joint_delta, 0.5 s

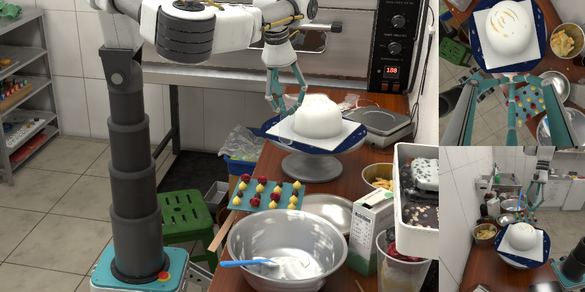R joints 80 53 -88 114 -100 76 -50, 457 -118 1033, 13 16 -98, 37 -92 -10, 4, tips 0 -13 199, 12 2 199, -1 1 196. Torso joints 497. Base. Camera 475 -1476 1628, -12 88 -46, 99 13 -1

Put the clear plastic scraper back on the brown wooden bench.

R351681450642373199469506t500502500i495503499m515492492 B500500500
